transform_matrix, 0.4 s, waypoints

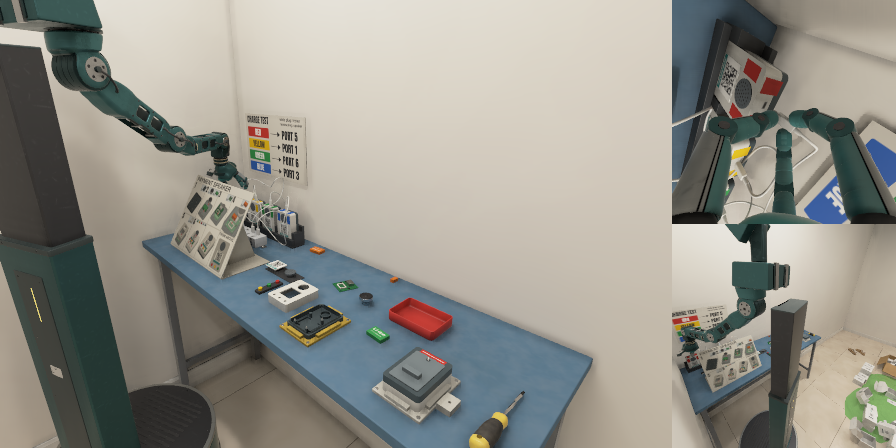R 713 0 995, 65 -18 -74, 67 -34 66, 14, tips 0 -16 152, 13 8 152, -12 7 152. Base. Camera -652 -1055 1404, 86 38 -33, 40 -92 0
matrix: 0.371 0.667 0.646 0.713 0.923 -0.339 -0.181 0.000 0.098 0.663 -0.742 0.995; gripper: 0.014; thumb: 0.000 -0.016 0.152; index: 0.013 0.008 0.152; middle: -0.012 0.007 0.152
base: 0.000 0.000 0.000

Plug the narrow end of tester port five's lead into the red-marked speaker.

matrix: 0.369 0.668 0.646 0.714 0.924 -0.337 -0.180 0.003 0.097 0.664 -0.742 0.989; gripper: 0.000; thumb: 0.000 -0.016 0.151; index: 0.010 0.006 0.150; middle: -0.008 0.005 0.150
base: 0.000 0.000 0.001
